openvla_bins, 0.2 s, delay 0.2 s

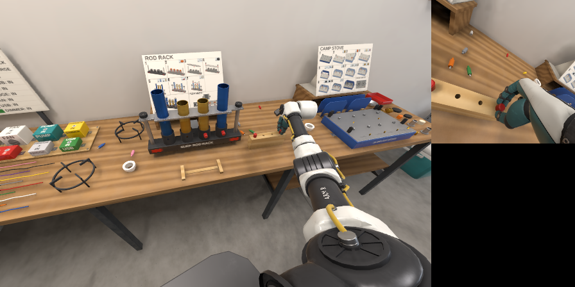R 353 -70 879, -1 72 70, 3 -69 72, 13, tips 15 31 125, 24 58 126, 7 60 125, -10 40 66, -21 39 60. Base. Head -28 42. Camera 649, 1 -72 -70

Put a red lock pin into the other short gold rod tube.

128 122 122 128 128 128 0 129 131 127 127 125 127 128 126 127 128 128 126 129 128 126 128 128 128 128 128
